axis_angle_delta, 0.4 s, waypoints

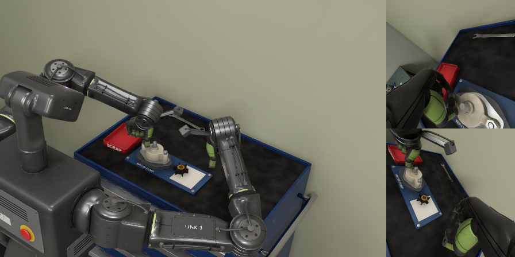R 486 -233 1096, -1 0 -100, 85 52 -1, 9, tips 17 30 106, 18 64 108, 6 43 74, -10 40 66, -21 39 60. L 511 44 1020, 0 0 -100, -56 -83 0, 3, tips 18 -33 106, 18 -58 108, 7 -44 64, -10 -41 58, -22 -41 52. Base. Camera -595 -804 2111, 69 41 -59, 55 -84 6

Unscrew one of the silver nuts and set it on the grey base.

right position: -0.1 0.1 0.1; rotation: -0.89 -0.44 -0.07 0.1; gripper: 0.9; thumb: 0.0 0.0 0.0; index: 0.0 0.0 0.0; middle: 0.0 0.0 0.0; ring: 0.0 0.0 0.0; little: 0.0 0.0 0.0
left position: 0.1 0.2 -0.1; rotation: 0.00 0.00 -1.00 52.2; gripper: 0.9; thumb: 0.0 0.3 0.0; index: 0.0 -0.5 0.0; middle: 0.0 0.1 0.5; ring: 0.0 0.1 0.3; little: 0.1 0.2 0.3
base: 0.0 0.0 0.0
